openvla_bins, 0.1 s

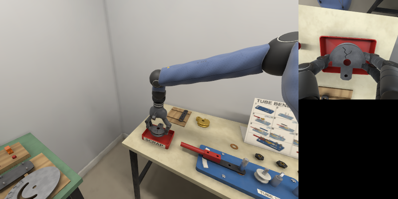R 56 198 739, 0 90 45, -89 -20 41, 83, tips 0 -60 176, 15 46 176, -15 45 174. Base. Camera 585, 0 -90 -45

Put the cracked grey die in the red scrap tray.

128 131 129 130 128 127 115 128 128 128 128 128 128 128 128 128 128 128 128
